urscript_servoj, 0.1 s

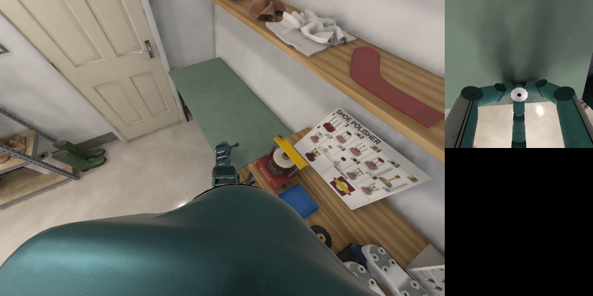R joints -18 30 30 -16 -21 -158, 543 137 16, 0 0 -100, -99 -15 0, 23, tips 0 -19 152, 18 10 152, -17 10 152. Torso joints 830. Camera 96 19 929, 49 14 -86, 27 -96 0
servoj([-0.3092, 0.5306, 0.5225, -0.2746, -0.3749, -2.7594])
rq_move(216)
set_thumb([0.000, -0.019, 0.152])
set_index([0.018, 0.010, 0.152])
set_middle([-0.017, 0.010, 0.152])
set_torso([0.830])

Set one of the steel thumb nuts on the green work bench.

servoj([-0.3093, 0.5112, 0.5779, -0.2523, -0.4099, -2.7838])
rq_move(212)
set_thumb([0.000, -0.021, 0.152])
set_index([0.019, 0.011, 0.152])
set_middle([-0.018, 0.011, 0.152])
